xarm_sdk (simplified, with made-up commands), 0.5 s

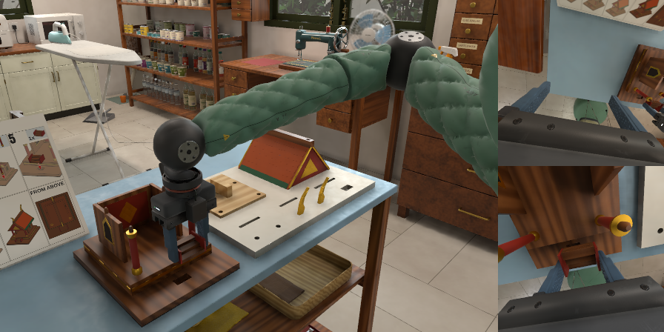R 663 -35 84, 0 0 -100, 4 -100 0, 59. L 756 326 277, 0 0 -100, 0 -100 0, 110. Camera 89 321 548, 68 -61 -41, -67 -74 -1
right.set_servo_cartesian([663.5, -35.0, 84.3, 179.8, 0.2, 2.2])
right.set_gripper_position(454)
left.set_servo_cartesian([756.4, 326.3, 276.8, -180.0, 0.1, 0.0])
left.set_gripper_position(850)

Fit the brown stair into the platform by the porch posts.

right.set_servo_cartesian([662.6, -16.9, 50.5, 180.1, 0.1, 2.2])
right.set_gripper_position(376)
left.set_servo_cartesian([756.2, 325.4, 277.1, -179.9, 0.0, 0.0])
